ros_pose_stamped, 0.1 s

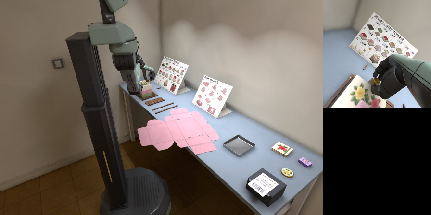R 235 662 150, 0 -1 -100, 91 42 0, 22, tips 19 36 148, 31 77 149, 7 77 150, -13 51 68. Base. Camera 137 -1033 824, 10 86 -50, 99 -15 -5
pose: {position: {x: 0.2348, y: 0.6625, z: 0.1501}, orientation: {x: 0.539, y: 0.843, z: -0.001, w: 0.003}}
gripper: {position: 0.0225}
thumb: {thumb_x: 0.0189, thumb_y: 0.0357, thumb_z: 0.1481}
index: {index_x: 0.0305, index_y: 0.0772, index_z: 0.1494}
middle: {middle_x: 0.0075, middle_y: 0.0773, middle_z: 0.1496}
ring: {ring_x: -0.0135, ring_y: 0.0514, ring_z: 0.0682}
base: {forward: 0.0000, left: 0.0000, turn_left: 0.000}

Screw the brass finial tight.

pose: {position: {x: 0.2358, y: 0.6623, z: 0.1494}, orientation: {x: 0.384, y: 0.923, z: -0.003, w: -0.001}}
gripper: {position: 0.0229}
thumb: {thumb_x: 0.0190, thumb_y: 0.0354, thumb_z: 0.1482}
middle: {middle_x: 0.0075, middle_y: 0.0774, middle_z: 0.1495}
ring: {ring_x: -0.0135, ring_y: 0.0504, ring_z: 0.0707}
base: {forward: 0.0001, left: 0.0000, turn_left: 0.000}
